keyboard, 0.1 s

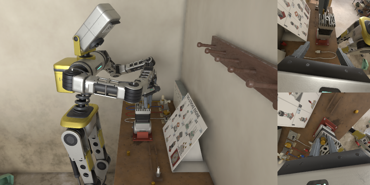R 59 608 1269, 0 100 0, -66 0 -75, 25. L 61 579 1504, -12 64 -76, -99 0 16, 90. Base. Camera 830, 0 38 92, 100 -1 0

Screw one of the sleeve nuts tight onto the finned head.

R> q13
